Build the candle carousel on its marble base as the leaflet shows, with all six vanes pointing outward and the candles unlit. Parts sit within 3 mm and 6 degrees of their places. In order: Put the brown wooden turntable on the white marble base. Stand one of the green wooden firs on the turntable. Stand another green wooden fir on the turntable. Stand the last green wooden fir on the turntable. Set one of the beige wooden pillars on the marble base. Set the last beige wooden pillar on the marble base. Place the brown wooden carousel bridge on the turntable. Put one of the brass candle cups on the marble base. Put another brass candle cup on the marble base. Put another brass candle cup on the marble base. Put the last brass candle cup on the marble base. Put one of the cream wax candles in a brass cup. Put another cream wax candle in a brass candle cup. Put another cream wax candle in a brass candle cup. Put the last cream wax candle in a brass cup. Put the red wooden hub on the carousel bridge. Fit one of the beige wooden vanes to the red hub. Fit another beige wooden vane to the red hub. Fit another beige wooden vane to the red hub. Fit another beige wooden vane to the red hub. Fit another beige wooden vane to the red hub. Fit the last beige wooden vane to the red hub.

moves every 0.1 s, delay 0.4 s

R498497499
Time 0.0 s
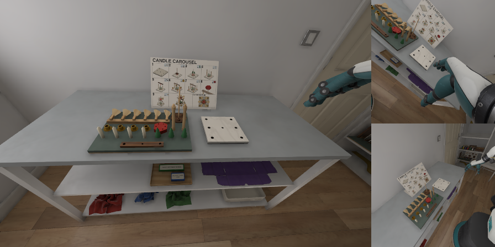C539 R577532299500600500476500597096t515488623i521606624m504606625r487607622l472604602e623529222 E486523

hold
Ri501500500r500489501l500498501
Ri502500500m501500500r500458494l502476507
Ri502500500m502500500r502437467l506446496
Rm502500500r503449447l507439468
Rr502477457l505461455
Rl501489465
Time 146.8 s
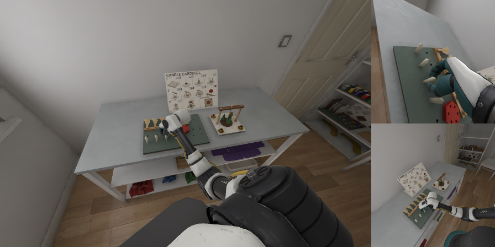C546 R471656372500600500416500555020t515532624i523566625m506567625r490540565l479539559e526629292 E464545

R499500499t500504500i500495500m500495500
Rt500503500i500495500m500495500
Rt500504500i500495500m500495500
Ri500495500m500496500
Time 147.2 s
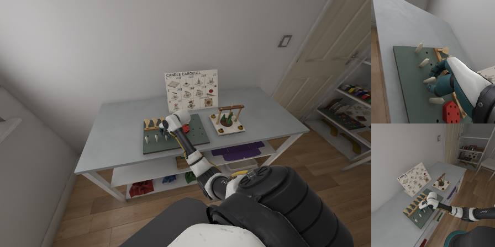C546 R471656372500600500416500555018t515531624i524564625m506564625r490540566l478539560e526629292 E464545

Rt499500500i500499500m500499500
Rt500504498i500499499m500498499r500500499l500500499
R500497499t501509497i499497499m500497498r500500497l501500497
R500488499t501511496i499496498m500496497
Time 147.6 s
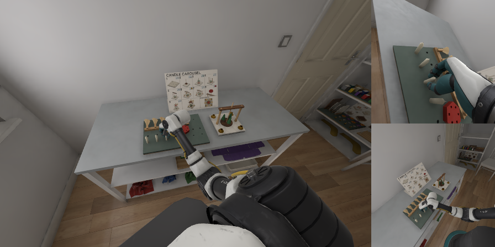C546 R471657372500600500416500555009t515534624i524559625m506558626r490540566l478539560e526629292 E464545

R501476499m500496498r500500497l501501497
R507465503500504500500t501509497i499494498m500495498r500500497l501500497
R516458509500510500500r500500497l501500498
R529457514500520500500r500500497l500500498
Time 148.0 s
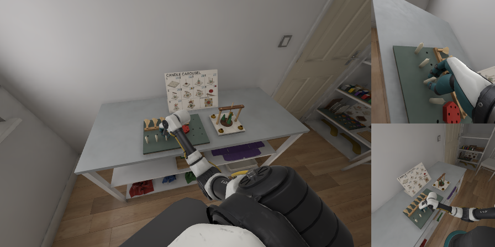C546 R471656372500600500416500555007t515535624i524558625m506557625r490540565l479539559e526629292 E464545

R541460516500529500500r500500497l500500498
R550469516500533500500
R557480516500534500500i499495498r500501498l500501498
R561490515500533500500
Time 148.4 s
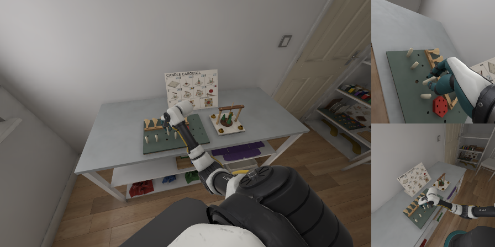C546 R476641375500600500423500563006t515537623i524558625m507557625r490540561l479539555e528627297 E464545

R562495514500531500500
R561497513500531500500r499501499l500501499
R562498513500532499500
R562498512499532499500
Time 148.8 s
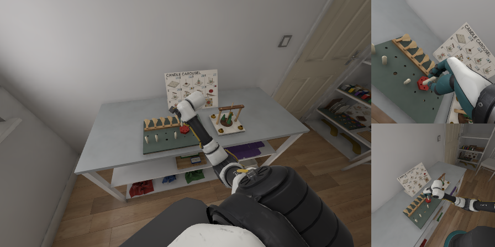C546 R498630383499600500462500592006t515536623i524558625m507557625r491540558l479540552e542623302 E464545

R563497511500533500500r500501499l500501499
R563495510500534500500
R563495509500534500500
R562496508500534500500
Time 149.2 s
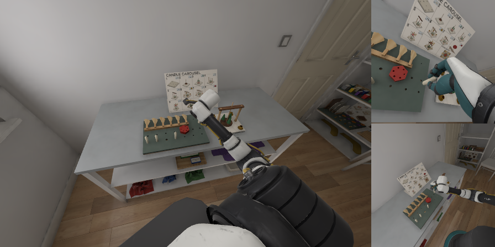C546 R522630388499600500501500600006t515536623i524558625m507557625r490541557l478541552e564615304 E464545

R562498507500534500500
R563503506500535499500
R562509506500534499500
R559518506500533500500
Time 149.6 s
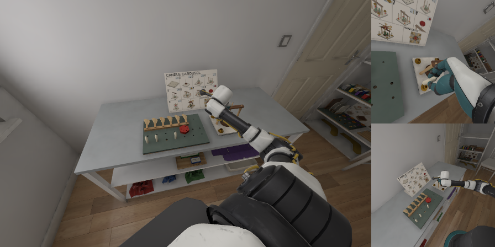C546 R549629393499600500549501587006t515536623i524558625m507557625r490542556l478542551e582599306 E464545

R554526505500530500500
R542529503500521499500
R530527501500511499500
R515518500
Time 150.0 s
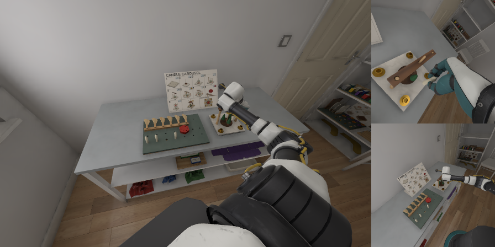C546 R580632397499600500589501546006t515536623i524558625m507557625r490542556l478542551e586591308 E464545

R503510499
R498504498
R498501498
R499500499
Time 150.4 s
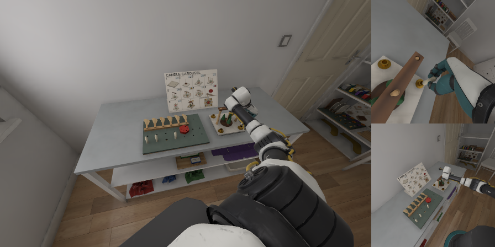C546 R598644399499600500598501520006t515536623i524558625m507557625r490542556l478542551e578597311 E464545

hold
hold
hold
hold
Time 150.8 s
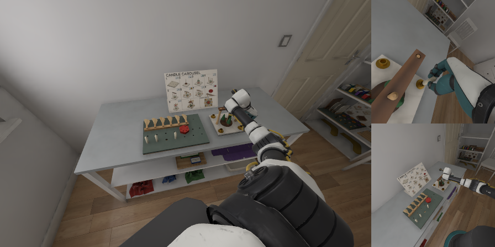C546 R598646399499600500598501521006t515536623i524558625m507557625r490542556l478542551e577599311 E464545

hold
R499497498
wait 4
Rt502508498m499495498r500501499
hold
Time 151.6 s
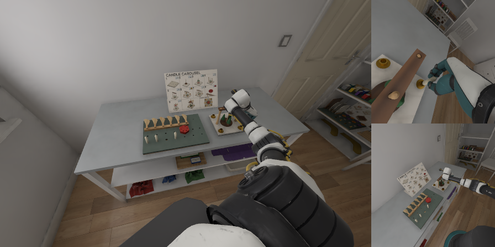C546 R597646399499600500598501521006t515536623i524558625m507557625r490542556l478542551e577599311 E464545

hold
R499499498500501498500
R498500498501501497500
R498502498501500497500
R499503498
R499503499500500499500
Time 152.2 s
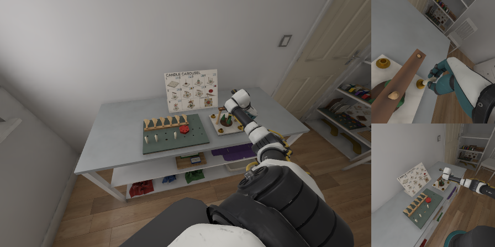C546 R597646399499600500598501521005t516536624i524558625m506556624r490543556l478542551e577599311 E464545

R499502499
R499504499
R500506498
R500507498t501509497i499494498m500497499
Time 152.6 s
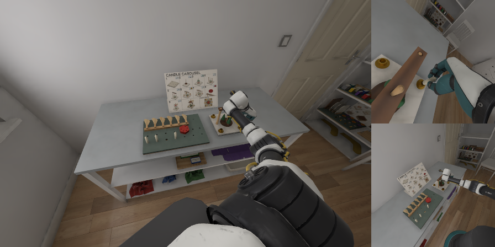C546 R597647399503600501598497520005t516536624i524558625m506556624r490543556l478542551e575601311 E464545

R499507499
R499505499
R500502499
hold
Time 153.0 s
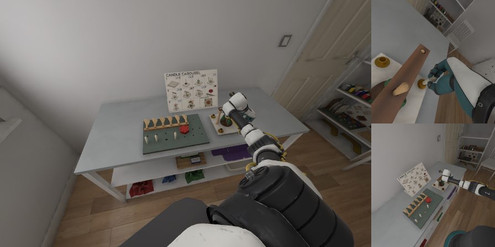C546 R597650399503600501598497520005t516536624i524558625m506556624r490543556l478542551e573602311 E464545

R499499498
hold
hold
R499497499t500506498i499495498m500498499
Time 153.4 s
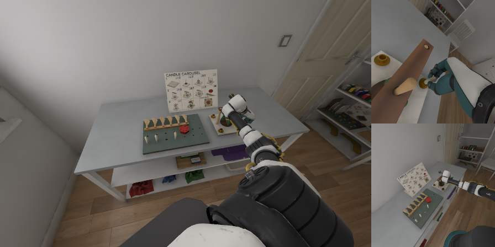C546 R597653399503600501598497520005t516537624i524558625m506556625r490543556l478542551e572603311 E464545

Rt500502500i499498500m500499500
R500497499t500499500i500501500m500501500
R500496499t500497500i500503500m500503500
R499489498t500495500i500505500m500505500
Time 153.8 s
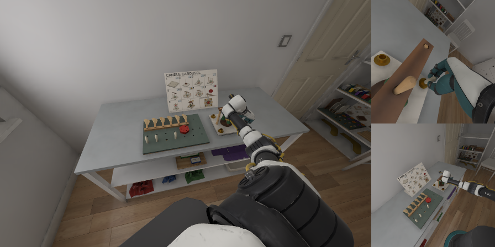C546 R597653399503600501598497520005t516537624i524558625m506556625r490543556l478542551e572603311 E464545

R499482498t500492500i500508500m500510500r500498504l500498504
R500475498t500494500i500506500m500508500r500499503l500499503
R498472498r500498507l501498506
R490469498500498500500r500499504l500499502
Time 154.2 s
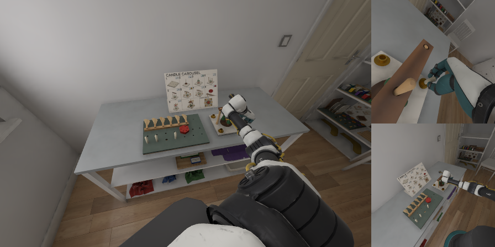C546 R597653399503600501598497520009t516535624i524559625m506557625r490543556l478542551e572603311 E464545

R478468498500494500500l500500502
R464467496500485500500r500500502l500500502
R452469492499477501500
R443478488499472501500r500500502
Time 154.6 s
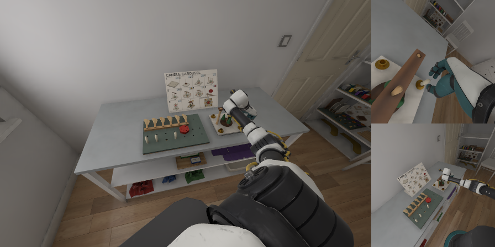C546 R597644399503600501598496520024t516528624i524566625m506566625r490541560l478541554e576599311 E464545

R439489486499471501500r500500502l500500501
R438498485499472501500r500500502l501500501
R438503485499473501500
R436505485499473501500
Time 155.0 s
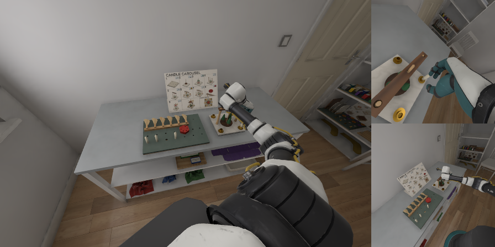C546 R583631397503600502592496540024t516527624i524567625m506567625r490540564l478540557e583594309 E464545

R437504486500473501500l500499501
R438502486500473501500
R438501486499472501500
R437500486499472500500
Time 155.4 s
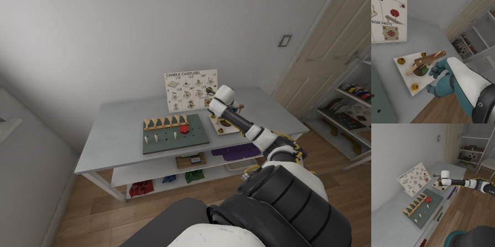C546 R557629391502600502568498574024t516527624i524567625m506567625r490540566l479540559e583599305 E464545

R438499486500472500500
R438500486500471500500
R439504486499470500500
R442513487499469500500
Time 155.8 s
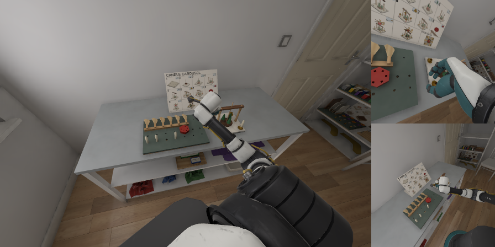C546 R530631385500600501533499594024t516527624i524567625m506567625r490540566l479539559e566616302 E464545

R446522488500469500500
R460526490500477501500
R473527493500485501500
R487520496500493500500
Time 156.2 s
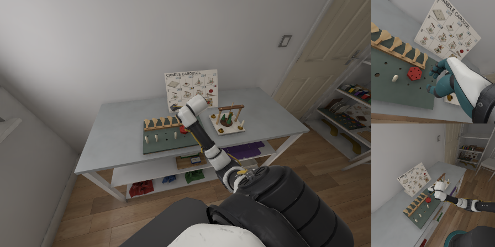C546 R504632379500600500490500600024t516527624i524567625m506567625r490540566l479539559e542626298 E464545

R496510498500498500500
R500503498
R501502498
hold
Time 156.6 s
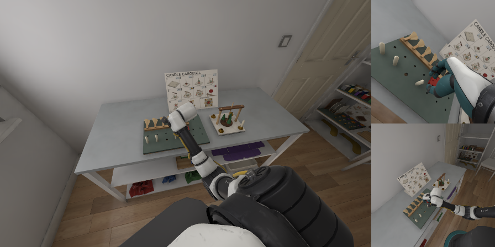C546 R486642376500600500457500590024t516527624i524567625m506567625r490540566l479539560e530630291 E464545

R500499499
hold
hold
hold
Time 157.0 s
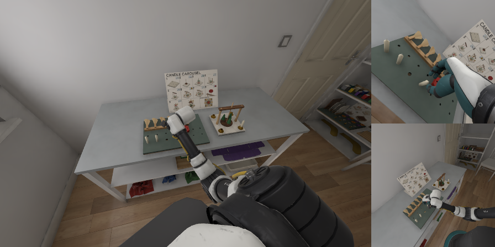C546 R485646375500600500455500589024t516527624i524567625m506567625r490540566l479539560e530630290 E464545

R500509499
R500520500
R500523499
R499519499
R499510499
hold
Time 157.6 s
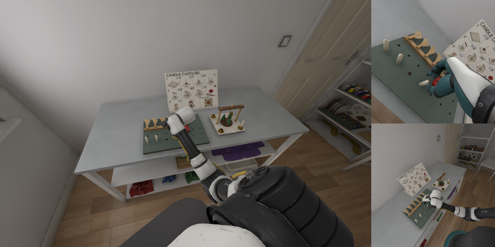C546 R485648375500600500455500589024t516527624i524567625m506567625r490540566l479539560e530631289 E464545

hold
R500499498t499503500i499496500m501496500
R500500498
Rt500503500i500495500m500496500
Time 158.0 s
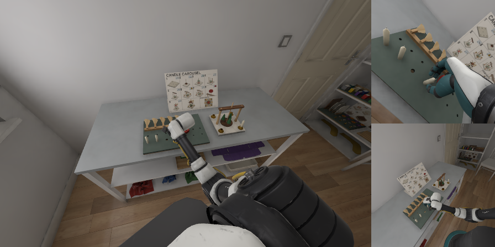C546 R485656375500600500455500589024t516527624i524567625m506567625r490540566l479539560e531632287 E464545

Rt500503500i500495500m500496500
Ri500496500m500496500
Rt500503500i500495500m500496500
Rt500503500i500496500m500496500
R500497499m500497500
